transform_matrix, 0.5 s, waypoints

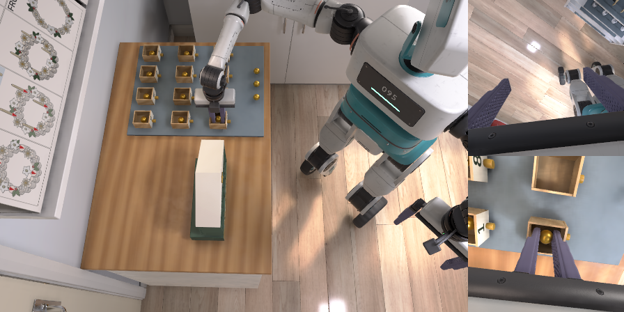R 446 -395 889, 0 0 -100, -74 67 0, 21. L 376 315 1184, 0 0 -100, 0 -100 0, 128. Base. Camera 801 175 2126, -23 -31 -92, -76 65 -3
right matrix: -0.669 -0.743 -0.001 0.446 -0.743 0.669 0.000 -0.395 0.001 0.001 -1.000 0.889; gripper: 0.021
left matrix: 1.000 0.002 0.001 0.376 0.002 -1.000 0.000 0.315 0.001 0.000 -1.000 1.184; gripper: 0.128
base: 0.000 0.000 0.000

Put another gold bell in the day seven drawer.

right matrix: -0.672 -0.740 -0.002 0.446 -0.740 0.672 -0.001 -0.395 0.002 0.001 -1.000 0.879; gripper: 0.036
